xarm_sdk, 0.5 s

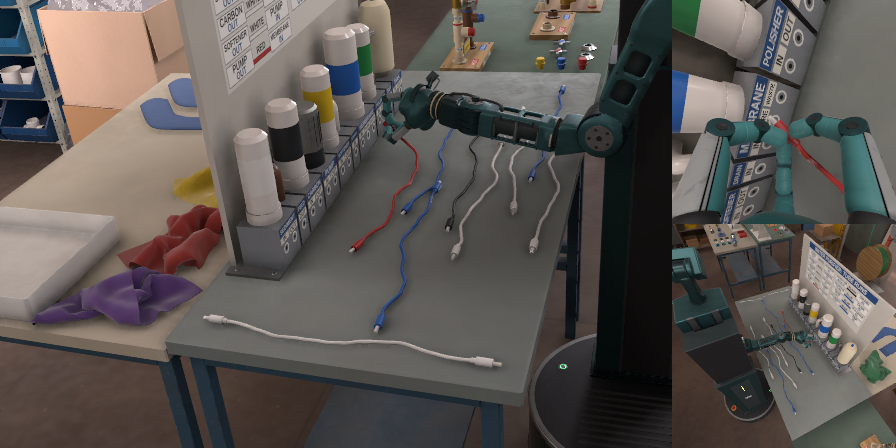R -65 -589 63, -31 -78 -55, 22 51 -83, 7, tips 0 -6 129, 13 8 136, -12 7 137. Base. Camera 1620 -41 850, -80 -33 -50, -32 94 -12
arm.set_servo_cartesian([-65.2, -589.1, 63.0, -123.4, 0.8, 157.7])
arm.set_gripper_position(38)
arm.move_thumb(0.0, -5.6, 128.8)
arm.move_index(13.2, 7.6, 136.4)
arm.move_middle(-12.2, 7.0, 136.5)
base.move(0.0, 0.0, 0.0)

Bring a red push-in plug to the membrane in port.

arm.set_servo_cartesian([-47.0, -583.6, 64.0, -123.5, 0.0, 170.3])
arm.set_gripper_position(0)
arm.move_thumb(0.0, -5.8, 130.0)
arm.move_index(0.6, 0.5, 125.8)
arm.move_middle(0.8, 0.0, 125.5)
